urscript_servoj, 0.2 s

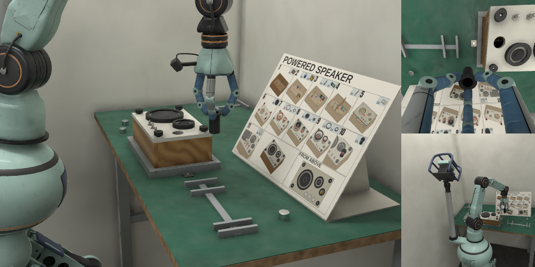R joints 30 12 105 6 54 -92, 380 -224 165, 1 -1 -100, 53 85 0, 30, tips 0 -24 146, 19 11 146, -20 11 146. Torso joints 209. Base. Camera -30 -1246 481, 33 89 -32, 94 -34 0
servoj([0.5311, 0.2076, 1.8365, 0.1088, 0.9345, -1.6005])
rq_move(201)
set_thumb([0.000, -0.024, 0.146])
set_index([0.019, 0.011, 0.146])
set_middle([-0.020, 0.011, 0.146])
set_torso([0.209])
set_base([0.000, 0.000, 0.0000])

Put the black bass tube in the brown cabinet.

servoj([0.4733, 0.0616, 2.0261, 0.0954, 0.8936, -1.5652])
rq_move(228)
set_thumb([0.000, -0.014, 0.142])
set_index([0.007, 0.005, 0.140])
set_middle([-0.007, 0.003, 0.140])
set_base([0.000, 0.000, 0.0001])
